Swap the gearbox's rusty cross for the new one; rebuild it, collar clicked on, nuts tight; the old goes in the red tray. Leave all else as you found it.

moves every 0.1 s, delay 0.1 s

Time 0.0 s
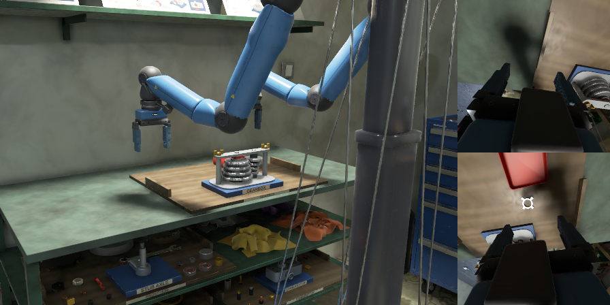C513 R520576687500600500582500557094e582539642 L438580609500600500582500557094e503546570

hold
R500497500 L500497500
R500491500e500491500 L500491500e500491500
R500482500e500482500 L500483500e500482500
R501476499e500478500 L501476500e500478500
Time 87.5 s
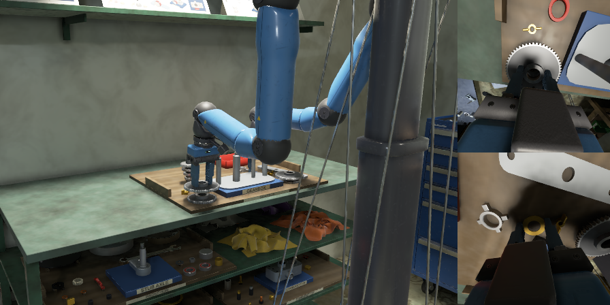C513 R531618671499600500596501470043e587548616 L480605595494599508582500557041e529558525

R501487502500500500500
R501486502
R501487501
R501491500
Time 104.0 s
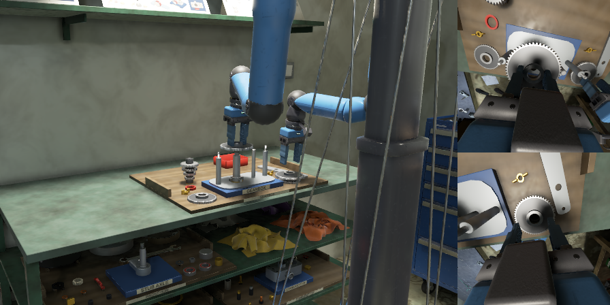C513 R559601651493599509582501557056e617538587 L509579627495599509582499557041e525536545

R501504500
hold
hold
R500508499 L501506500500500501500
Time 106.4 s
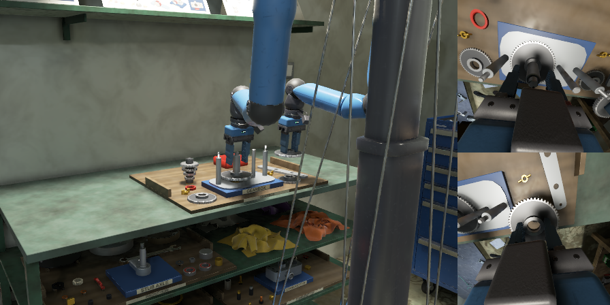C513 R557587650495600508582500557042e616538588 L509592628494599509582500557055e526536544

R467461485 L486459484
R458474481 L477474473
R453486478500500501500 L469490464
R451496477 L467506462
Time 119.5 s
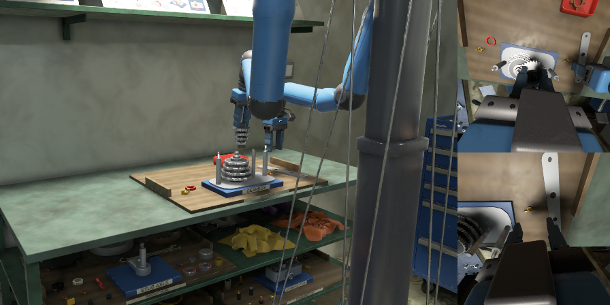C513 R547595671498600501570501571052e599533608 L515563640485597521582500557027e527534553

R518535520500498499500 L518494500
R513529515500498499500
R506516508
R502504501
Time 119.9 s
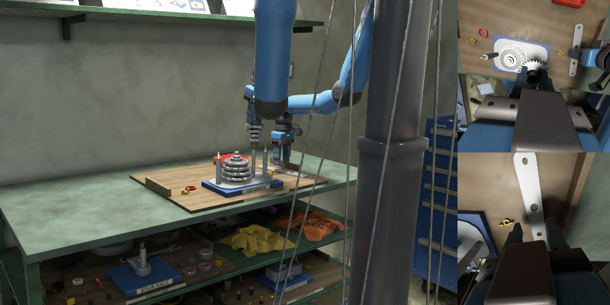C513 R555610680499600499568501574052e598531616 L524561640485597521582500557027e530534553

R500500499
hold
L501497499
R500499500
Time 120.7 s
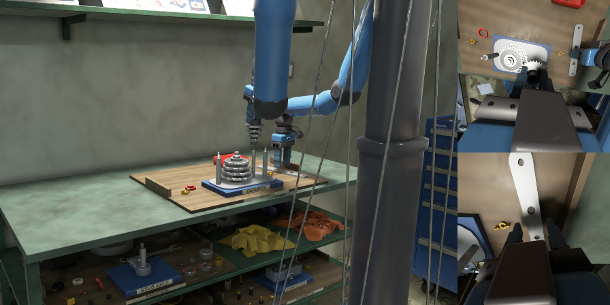C513 R556612681500600500567500574052e598531616 L523561640485597521582500557027e529534553

hold
hold
L500504499
L500511499
L501513499
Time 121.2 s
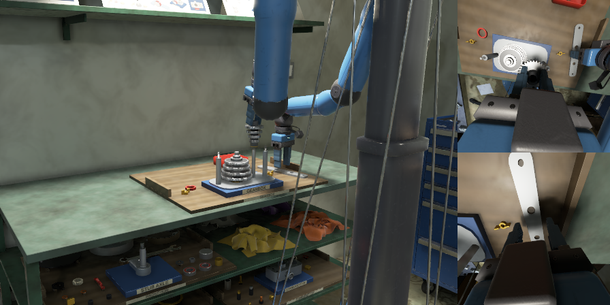C513 R556612681500600500567500574052e598531616 L523563640485597521582500557027e529534553

L501513500
L501519499
L500525499
L500529499
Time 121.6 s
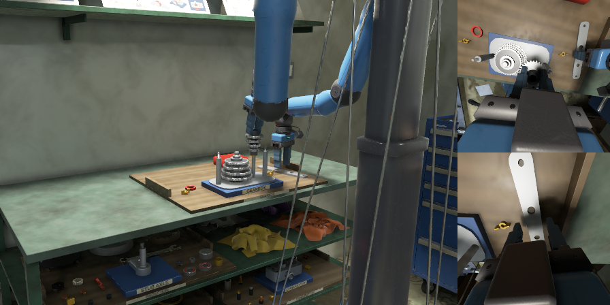C513 R556612681500600500567500574052e598531616 L523572640485597521582500557027e529534550

L501531499
L501530499
L500525499
L500518499
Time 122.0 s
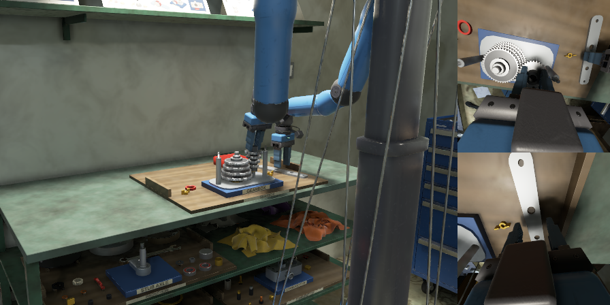C513 R556612681500600500567500574052e598531616 L523587640485597521582500557027e529535548

L501512499500500500519
L500505499
hold
hold
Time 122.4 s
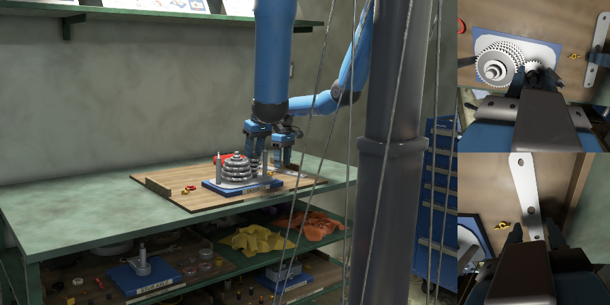C513 R556612681500600500567500574052e598531616 L523591640485597522582500557044e529535548

L500499500
L500489500
L500476500
L496465498
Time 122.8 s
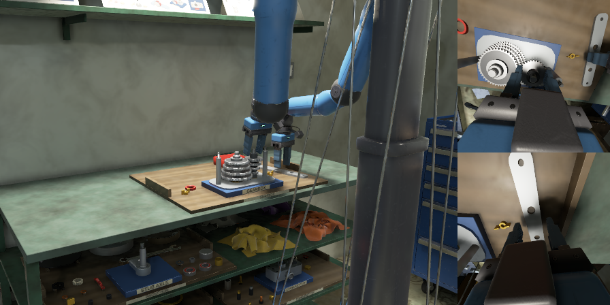C513 R556612681500600500567500574052e598531616 L523588640485597522582500557046e529535548

L489462496499500499500
L473479491496500498500
L457501487494500497506
L452514485494500496500
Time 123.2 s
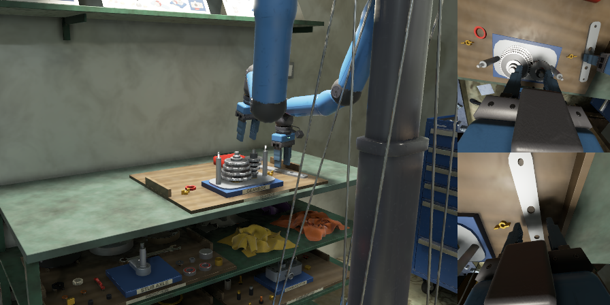C513 R556611681500600500567500574052e598531616 L515576637488598518582500557046e528535548

L452520485495500496500
L454524485495500497500
L457526485495500497500
L460529487495500498500
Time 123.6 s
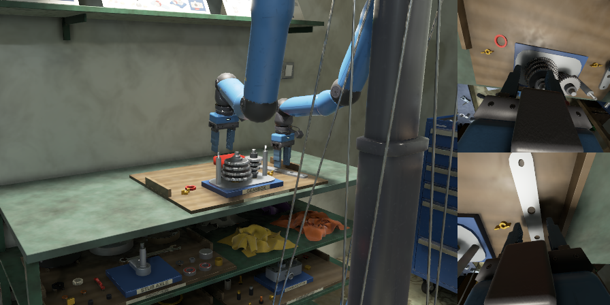C513 R556612681500600500567500574052e598531616 L493586630494599510582499557052e522535549

L461532488496500498500
L463535488496500498500
L466537489496499498500
L472534491497500498500
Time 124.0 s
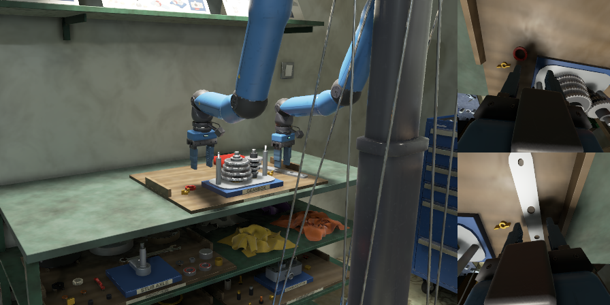C513 R556612681500600500567500574052e598531616 L478599626498600504583500556052e515533552

L479527493498500499500
L489515496
hold
hold
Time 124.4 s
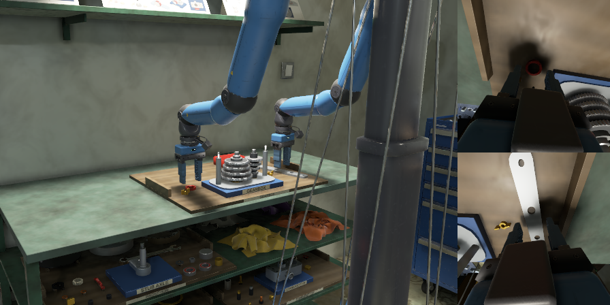C513 R556612681500600500567500574052e598531616 L469611622500600500582500557052e509530557

hold
hold
hold
hold
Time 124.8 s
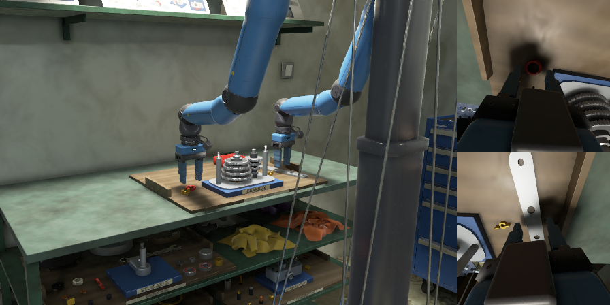C513 R556612681500600500567500574052e598531616 L469611622500600501582500557052e509530557

L500500501
hold
L500500500
hold
hold
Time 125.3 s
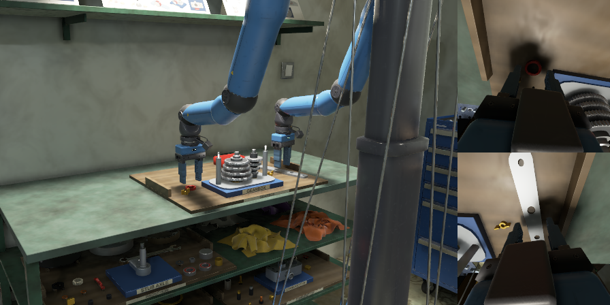C513 R556612681500600500567500574052e598531616 L469611623500600500582500557052e509530557

L500507500
L500515500
L499514500
L499509500500500500500
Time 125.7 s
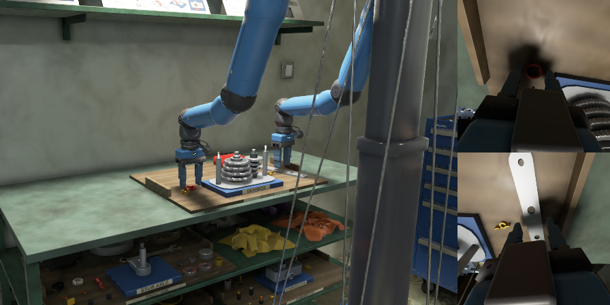C513 R556612681500600500567500574052e598531616 L469616623500600500582500557052e508529558

hold
hold
L500500500500500500460
L500500500500500500460
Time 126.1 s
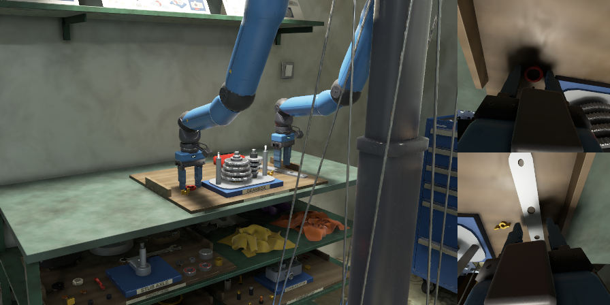C513 R556612681500600500567500574052e598531616 L468617623500600500582500557052e507529559

L500500500500500500460
L500500500500500500460
L500500500500500500490
L500500500500500500490
L501498500500500500490
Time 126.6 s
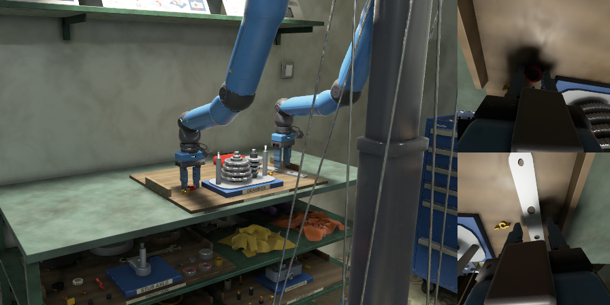C513 R556612681500600500567500574052e598531616 L468617623500600500582500557037e507528560

L502487500
L504474500
L510462501
L517454502
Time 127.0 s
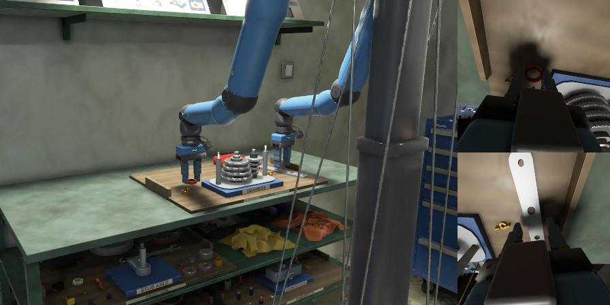C513 R556612681500600500567500574052e598531616 L470609623500600500582500557037e509530557

L524453502
L530456503
L536460505
L541466506
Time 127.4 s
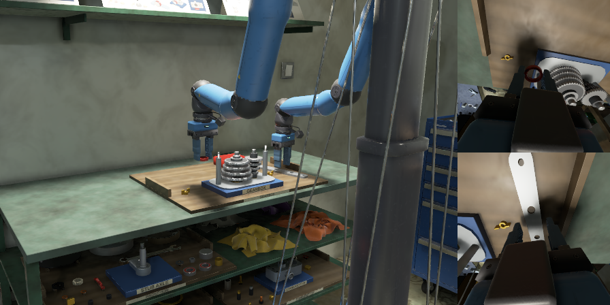C513 R556612681500600500567500574052e598531616 L481589624499600501582500557037e515533552

L546475506
L549484506
L544494505
L535503504
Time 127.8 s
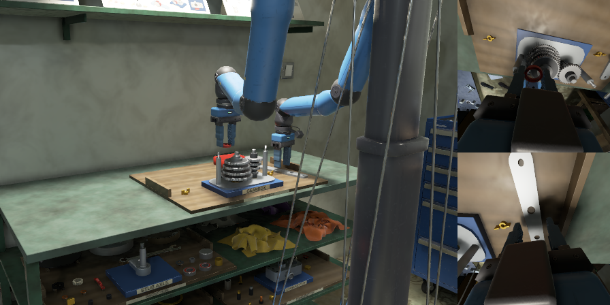C513 R556612681500600500567500574052e598531616 L502579627499600500582500557037e521534551

L519504502
L506501501
hold
hold
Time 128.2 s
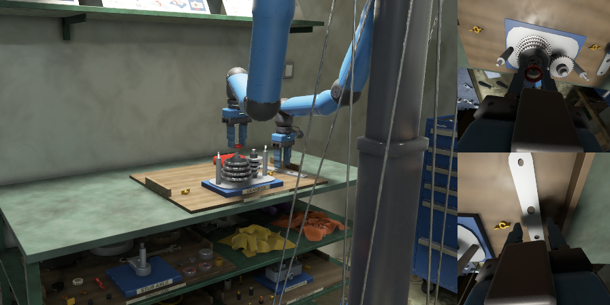C513 R556612681500600500567500574052e598531616 L509581628500600500582500557037e524534550

L500507500
L500513500
L500515499
L500515499
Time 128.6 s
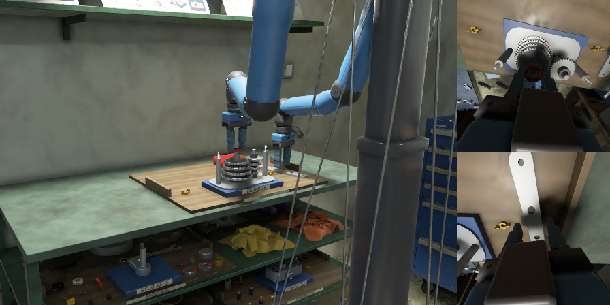C513 R556612681500600500567500574052e598531616 L509584628500600500582500557037e524534550

L500513500
L500509500500500500510
L500504500499500500507
L500501500
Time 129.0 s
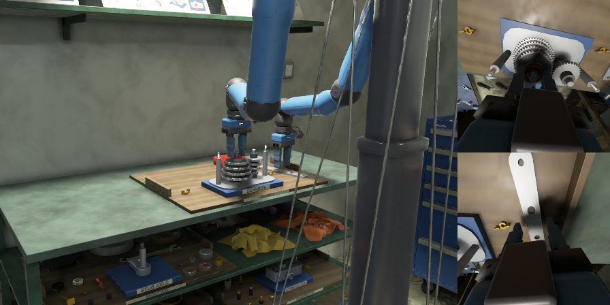C513 R556612681500600500567500574052e598531616 L509589628500600500582500557037e524535549

hold
hold
hold
hold
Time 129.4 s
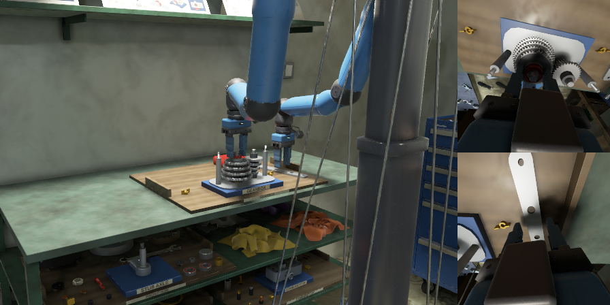C513 R556612681500600500567500574052e598531616 L509590628500600499582500557043e524534550

hold
L500499500
L500495500
L500492500
L500494500
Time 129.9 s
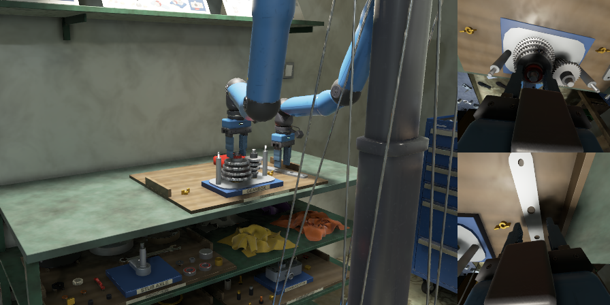C513 R556612681500600500567500574052e598531616 L509589628500600499582500557044e524534550

hold
hold
L500500500500500500484
hold
hold
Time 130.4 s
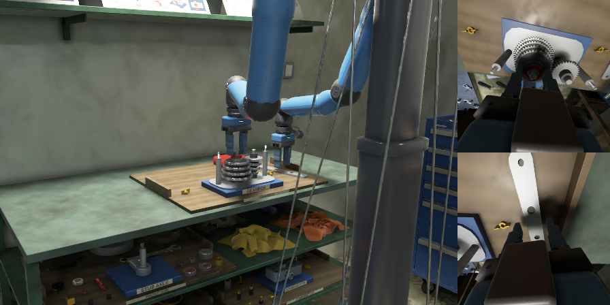C513 R556612681500600500567500574052e598531616 L508588628500600499582500557044e524534550

hold
hold
L500502500
L500505500
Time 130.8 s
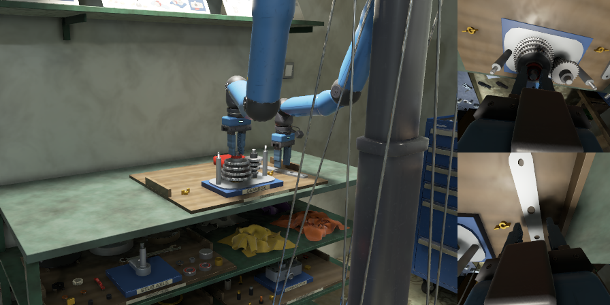C513 R556612681500600500567500574052e598531616 L508588628500600499582500557028e524534550

L500508499
L500512499
L500515499
L500517499
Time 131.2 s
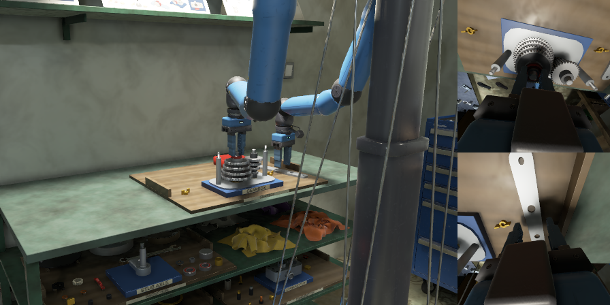C513 R556611680500600500567500574052e598531616 L509588628500600500582500557028e524534550

L500518499
L500517499
L500511499
L500505499
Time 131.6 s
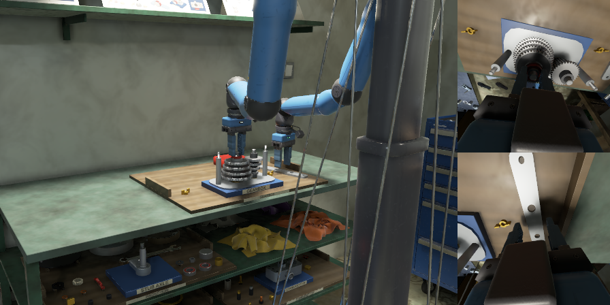C513 R556611680500600500567500574052e598531616 L509588628500600500582500557028e524534551

L500501499
L500499499500500500517
L500498500
hold
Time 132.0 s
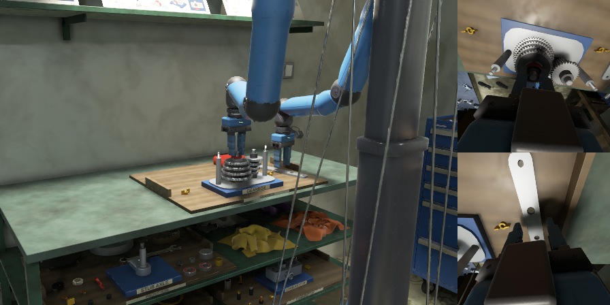C513 R556612681500600500567500574052e598531616 L508588628500600499582500557028e524535550

hold
hold
L500500500
L500501500
